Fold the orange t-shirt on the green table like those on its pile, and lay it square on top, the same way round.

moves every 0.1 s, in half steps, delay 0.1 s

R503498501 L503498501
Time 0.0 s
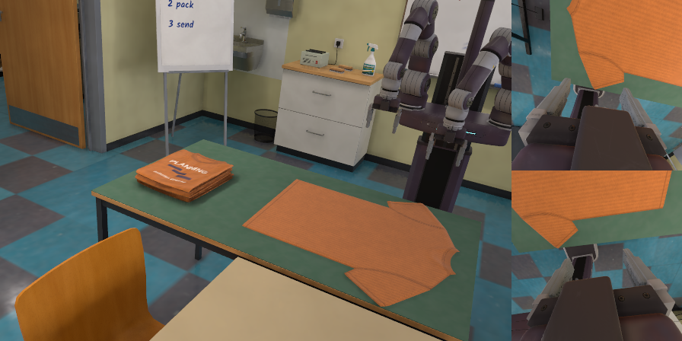C524 R636628665499600500409500542094e663515698 L685639620501600501409500541094e723531648

B500497500
B500489499
B501479498
B501469497
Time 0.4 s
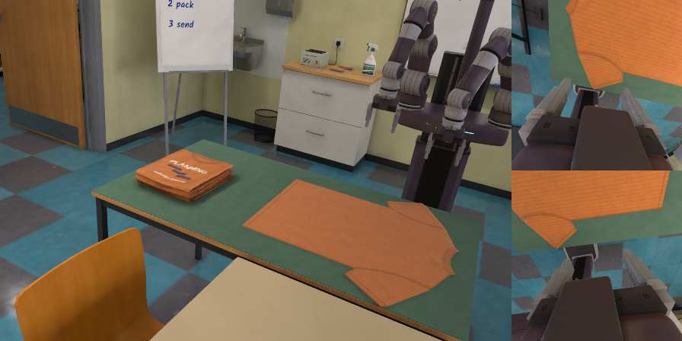C524 R633628667499600500409499542094e659515700 L682639621500600501409500542094e719531650

B501459496
B501451496
B501445495
B501440494
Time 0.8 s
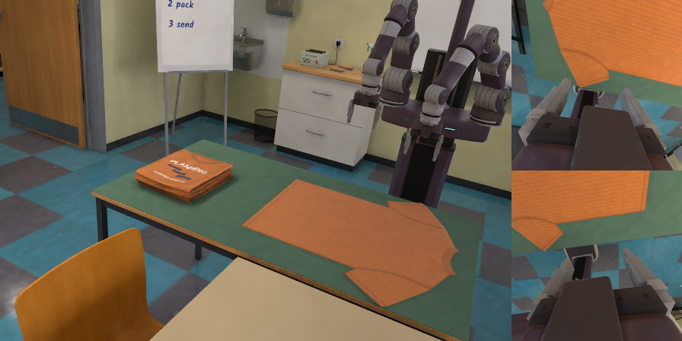C524 R612628677499600500410500543094e640515709 L660639630501600501410500543094e699531658

B502437494
B502435495
B502436495
B501438494
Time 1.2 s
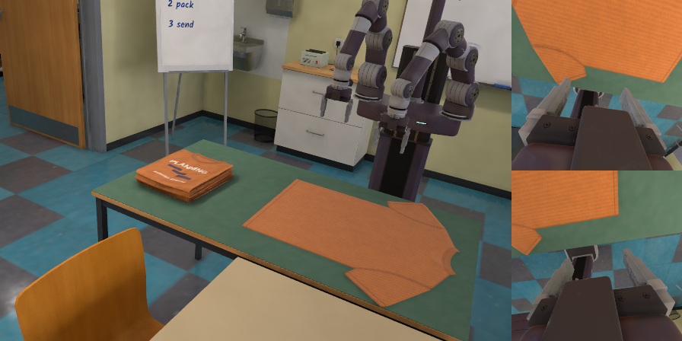C524 R589628688500600500410500544094e620515719 L636639641501600501410500544094e679531667

B501442494
B501448495
B501454496
B501463497
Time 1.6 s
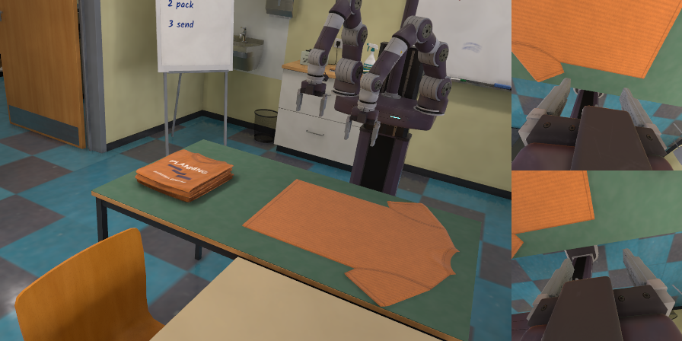C524 R566628701500600499411500546094e597515731 L612639653501600501411501546094e655531678

B501473498
B501483498
B500493499
hold
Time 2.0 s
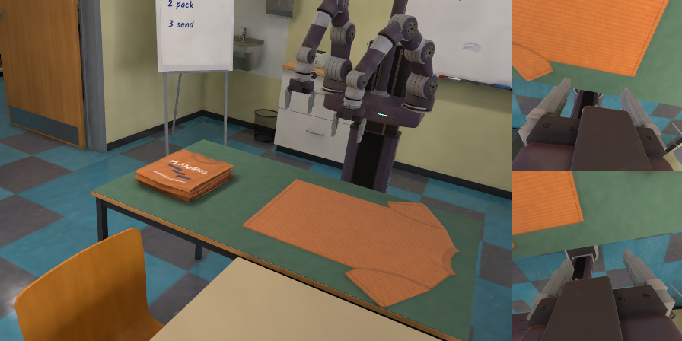C524 R556628706500600499411500547094e585515737 L602639658501600501411501546094e642531683

hold
hold
hold
R501508497500494500460 L514504501500504500460
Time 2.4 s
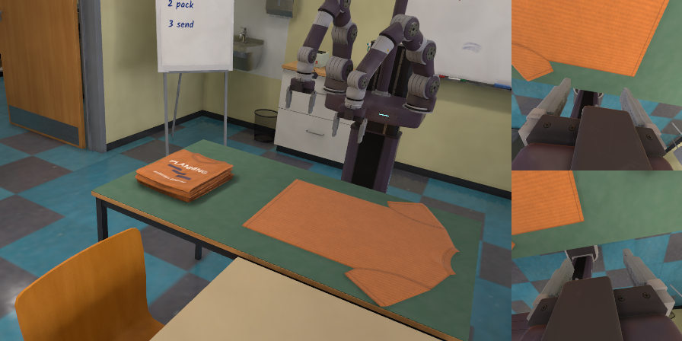C524 R557628705499600500411500546094e585515737 L603639657501600501411500546094e642531683

R507518492500488500460 L535510497500508500460
R511522487500486500467 L547514495500508500474
R510526485500484500500 L554514494500510500500
R509530484498482501500 L556518495500512500500
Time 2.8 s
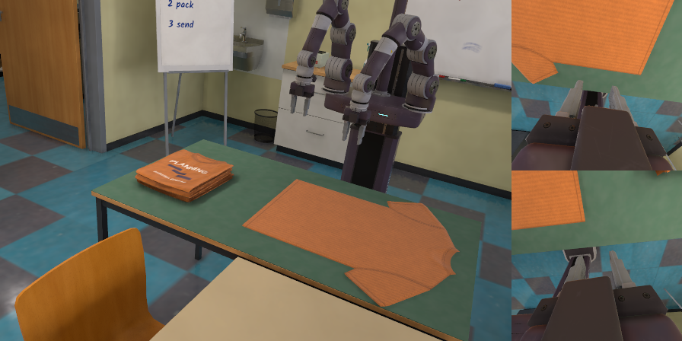C524 R557632703500600500408500539046e584517734 L610642657501600501414500551050e645530682

R508532482498480501500 L558520494500514500500
R510536481500476500500 L565524495499516498500
R512538480500474500500 L570526494497516499500
R512542480498474501500 L571528493500518500500
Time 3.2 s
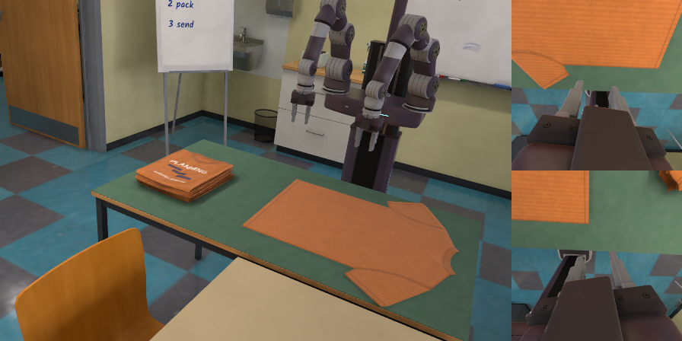C524 R559642698500600500402500520046e579523724 L625648655501600500421500561050e651530679

R510544481498472501500 L571528493500518500500
R509544479498470501500 L571532493499518498500
R509546479500470500500 L572534495499520498500
R509548479500468500500 L572536495499522498500
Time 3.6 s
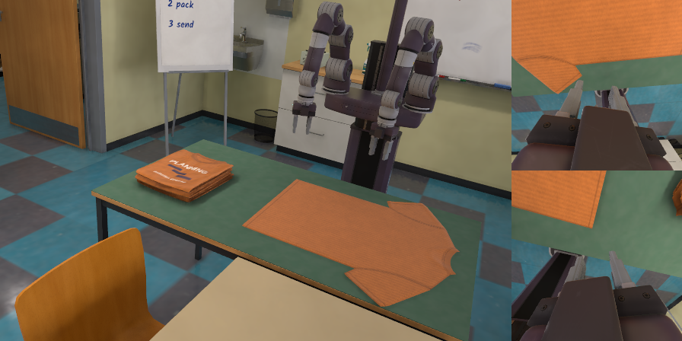C524 R561652693500600500400500498046e576530715 L641655653500600501431500572050e656532673

R510548481497466499500 L571538493499522498500
R509548484497466499500 L569538493499522498500
R508548482498468501500 L567540494497522499500
R508548485498466501500 L563540495498522501500
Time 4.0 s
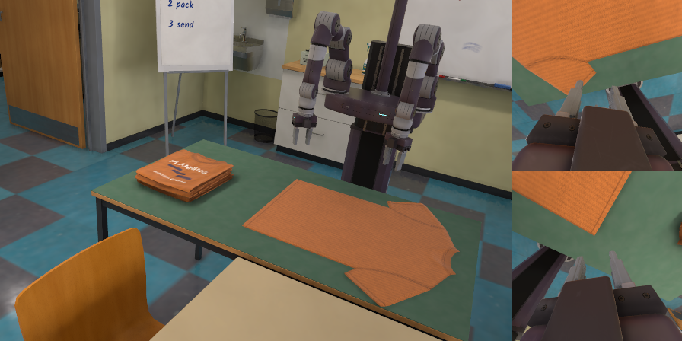C524 R563662689500600500403500475046e574537709 L654663651500600501443500582050e660536666

R507546487500466500500 L559540496500522500500
R507544487500468500500 L552540495500522500500
R508544489498468501500 L549538494499522498500
R504542491498468501500 L545536494499520498500
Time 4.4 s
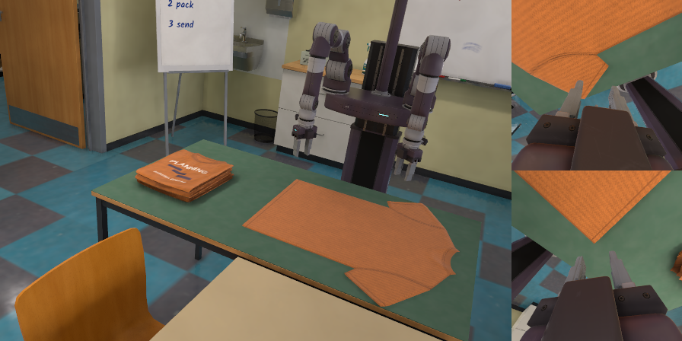C524 R564674685500600500414500449046e573549700 L667673650500600501459499591050e670546657

R503540494498468501500 L541536496499520498500
R503538494497470499500 L536536494499520498500
R503536494499472498500 L531536495497518499500
R503534496500474500500 L526534497497518499500
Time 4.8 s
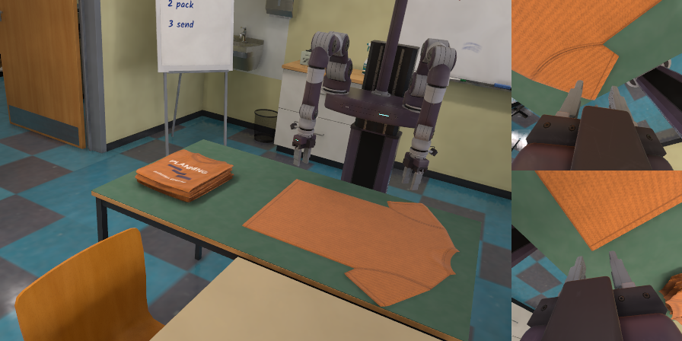C524 R565683683500600500428500430046e572558696 L675682650500600500473500596050e677556658

R502532499498474501500 L524532498499518498500
R502528499498476501500 L522528499500516500500
R502524499500478500500 L518526499500514500500
R502522499500480500500 L513524500499512498500
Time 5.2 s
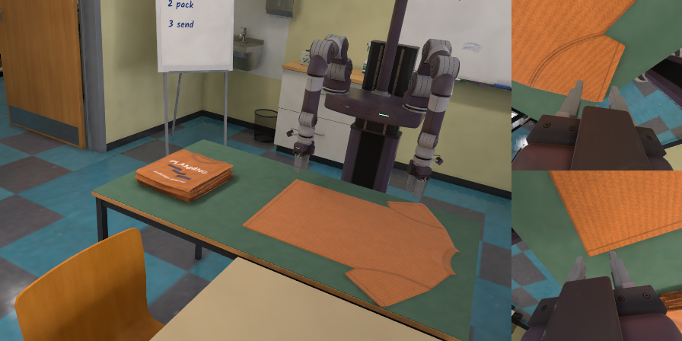C524 R566690683500600500443500418046e571564694 L680689649500600501486499599050e681563657

R501520502500484500500 L512522501499510498500
R499516503500486500500 L508518502498510501500
R498514501498488501500 L505516502498508501500
L504508500
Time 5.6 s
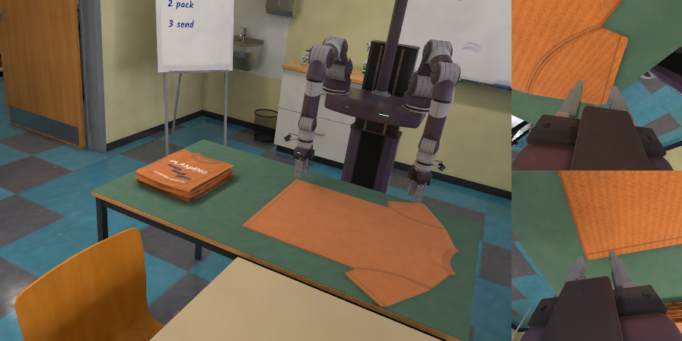C524 R565694682500600500452500412046e571567693 L682694650500600500493500600050e683566658

R501500502500498500500 L503500501499502498500
R501498502
L500498500500500500500
hold
